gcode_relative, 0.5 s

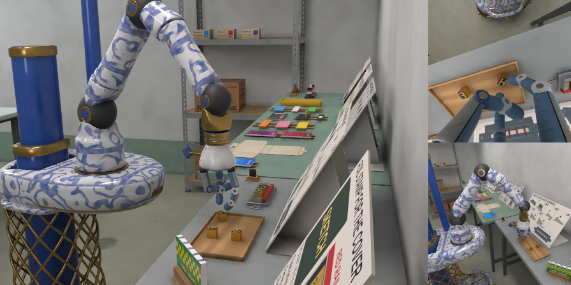R 488 -107 54, 1 1 -100, 64 77 1, 36, tips 0 28 103, 21 12 146, -21 13 147. Base. Camera 945 -1113 467, -41 88 -23, 91 42 -2

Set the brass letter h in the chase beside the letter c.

G91 G1 X-1.0 Y-0.9 Z-20.2 A-0.6 B0.2 C-0.1 S35.4
